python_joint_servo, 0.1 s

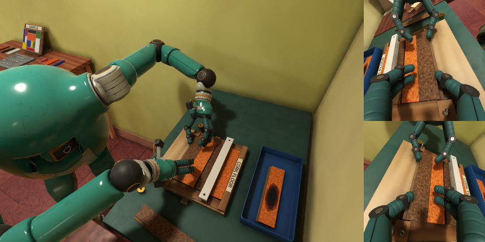R joints 107 5 -60 81 83 -58 37, 349 341 33, -25 71 -66, 68 61 40, 39, tips 0 -29 145, 12 27 146, -12 27 146. L joints -41 52 64 126 127 -60 -6, 284 440 31, 54 -53 -66, -84 -36 -40, 39, tips 0 29 146, 12 -27 146, -12 -28 146. Torso joints 303. Base. Camera 700 172 585, -66 34 -68, 49 87 -5
right.servo_j([1.864, 0.092, -1.044, 1.405, 1.441, -1.012, 0.652])
right.gripper.move(0.039)
right.move_thumb(0.000, -0.029, 0.145)
right.move_index(0.012, 0.027, 0.146)
right.move_middle(-0.012, 0.027, 0.146)
left.servo_j([-0.723, 0.915, 1.118, 2.191, 2.213, -1.044, -0.111])
left.gripper.move(0.039)
left.move_thumb(0.000, 0.029, 0.146)
left.move_index(0.012, -0.027, 0.146)
left.move_middle(-0.012, -0.028, 0.146)
torso.move(0.303)
base.move(0.000, 0.000, 0.000)

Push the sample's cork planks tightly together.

right.servo_j([1.876, 0.083, -1.036, 1.380, 1.450, -1.017, 0.637])
right.gripper.move(0.038)
right.move_index(0.012, 0.027, 0.147)
left.servo_j([-0.731, 0.937, 1.125, 2.178, 2.229, -1.034, -0.116])
left.move_thumb(0.000, 0.028, 0.145)
left.move_middle(-0.012, -0.027, 0.146)
torso.move(0.300)
